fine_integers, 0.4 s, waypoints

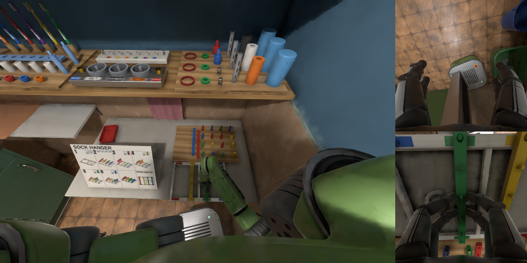R 313 -112 830, 1 1 -100, 21 98 1, 11, tips 19 -13 145, 18 14 145, -18 14 145, -18 -13 145. L 84 440 871, 0 0 -100, 91 -42 0, 126, tips 18 74 147, 18 -74 147, -18 -74 147, -18 74 147. Base. Head -12 54. Camera 105 -14 1656, 57 -12 -81, -20 -98 0
31333,-11227,82969,3284,31191,125,1132,1851,-1314,14483,1842,1418,14501,-1842,1390,14526,-1842,-1338,14492,8438,43995,87131,26480,16885,30,12610,1842,7399,14658,1842,-7396,14661,-1842,-7406,14654,-1842,7406,14655,0,0,0,-2017,9489

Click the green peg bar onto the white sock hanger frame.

31216,-11282,83165,3284,31170,147,0,1850,1058,13212,1842,-2031,12452,-1842,-2157,12372,-1842,2141,12394,8285,43973,87149,26479,16880,51,12610,1842,7400,14657,1842,-7396,14661,-1842,-7409,14653,-1842,7408,14653,-15,-17,-4,-2015,9489
